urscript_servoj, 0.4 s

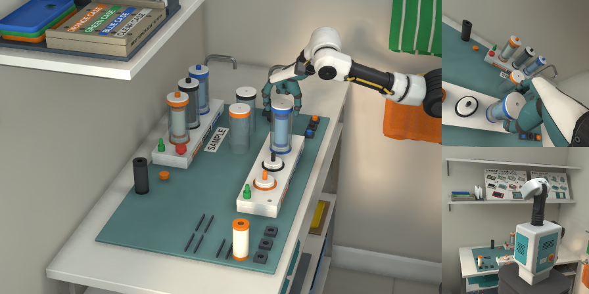R joints 17 26 96 5 -82 34, 505 -435 988, -1 -1 -100, 83 -56 0, 61, tips 15 9 125, 24 84 126, 6 85 126, -10 41 65, -22 40 59. Torso joints 456. Base. Camera 745 1261 1889, -4 -86 -51, -100 5 -1
servoj([0.3005, 0.4546, 1.6734, 0.0866, -1.4386, 0.5886])
rq_move(93)
set_thumb([0.015, 0.009, 0.125])
set_index([0.024, 0.084, 0.126])
set_middle([0.006, 0.085, 0.126])
set_ring([-0.010, 0.041, 0.065])
set_little([-0.022, 0.040, 0.059])
set_torso([0.456])
set_base([0.000, 0.000, 0.0000])

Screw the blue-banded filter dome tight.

servoj([0.2767, 0.7202, 1.6338, 0.8429, -1.2632, -0.1854])
rq_move(94)
set_index([0.024, 0.084, 0.125])
set_ring([-0.010, 0.041, 0.066])
set_little([-0.021, 0.039, 0.060])
